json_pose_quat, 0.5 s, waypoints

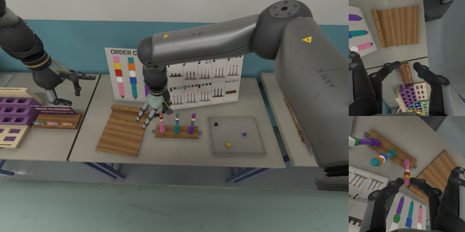R 481 78 192, -2 0 -100, -61 79 1, 12, tips 0 -17 145, 23 97 134, 0 13 146, -23 99 132. L 446 377 334, 0 -1 -100, -95 30 0, 27, tips 0 23 144, 23 -100 131, 0 -22 146, -23 -102 129. Base. Head 2 59. Camera 124 5 761, 52 2 -86, 4 -100 0
{"right": {"position": [0.481, 0.078, 0.192], "rotation": [0.007, 0.323, -0.946, -0.003], "gripper": 0.012, "thumb": [0.000, -0.017, 0.145], "index": [0.023, 0.097, 0.134], "middle": [0.000, 0.013, 0.146], "ring": [-0.023, 0.099, 0.132]}, "left": {"position": [0.446, 0.377, 0.334], "rotation": [0.002, 0.592, -0.806, 0.004], "gripper": 0.027, "thumb": [0.000, 0.023, 0.144], "index": [0.023, -0.100, 0.131], "middle": [0.000, -0.022, 0.146], "ring": [-0.023, -0.102, 0.129]}, "base": [0.000, 0.000, 0.000], "head": [0.035, 1.023]}

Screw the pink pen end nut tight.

{"right": {"position": [0.479, 0.077, 0.193], "rotation": [0.008, 0.214, -0.977, -0.003], "gripper": 0.000, "thumb": [0.000, -0.013, 0.144], "index": [0.023, 0.096, 0.135], "middle": [0.000, 0.008, 0.145], "ring": [-0.023, 0.092, 0.137]}, "left": {"rotation": [0.003, 0.592, -0.806, 0.005], "index": [0.023, -0.102, 0.130]}}
